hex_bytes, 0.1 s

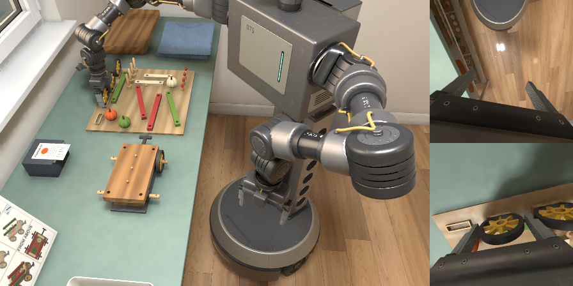R -474 951 1198, 0 100 0, 7 0 100, 96. L 126 821 538, 0 100 0, 86 0 -51, 110. Base. Camera 1761, 0 72 69, 100 0 0

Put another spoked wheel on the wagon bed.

8008008008008008007E5800800800800800800000800800800
